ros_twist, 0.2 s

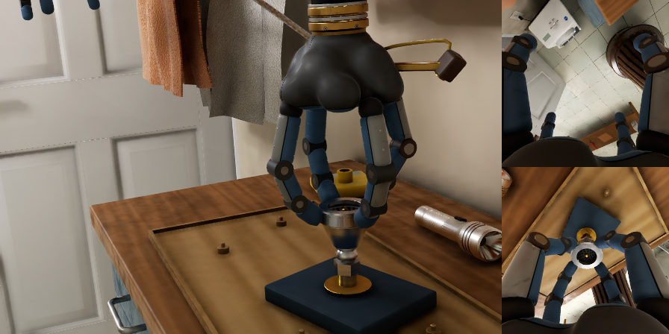R 741 -250 128, 1 0 -100, -99 -16 -1, 53, tips 0 -34 179, 37 0 179, 1 39 179, -35 0 179. L 382 453 348, 7 -4 -100, 27 -96 5, 195, tips 0 110 179, 110 0 179, 0 -110 179, -110 0 179. Camera 519 -906 355, 18 95 -26, 98 -20 -7

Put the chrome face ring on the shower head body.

right_twist: {linear: {x: -0.006, y: -0.006, z: -0.001}, angular: {x: 0.01, y: 0.01, z: -0.50}}
right_gripper: {position: 0.038}
right_thumb: {thumb_x: 0.000, thumb_y: 0.000, thumb_z: 0.000}
right_index: {index_x: 0.000, index_y: 0.000, index_z: 0.000}
right_middle: {middle_x: 0.000, middle_y: 0.000, middle_z: 0.000}
right_ring: {ring_x: 0.000, ring_y: 0.000, ring_z: 0.000}
left_twist: {linear: {x: 0.000, y: 0.000, z: 0.000}, angular: {x: 0.00, y: 0.00, z: 0.00}}
left_gripper: {position: 0.195}
left_thumb: {thumb_x: 0.000, thumb_y: 0.000, thumb_z: 0.000}
left_index: {index_x: 0.000, index_y: 0.000, index_z: 0.000}
left_middle: {middle_x: 0.000, middle_y: 0.000, middle_z: 0.000}
left_ring: {ring_x: 0.000, ring_y: 0.000, ring_z: 0.000}
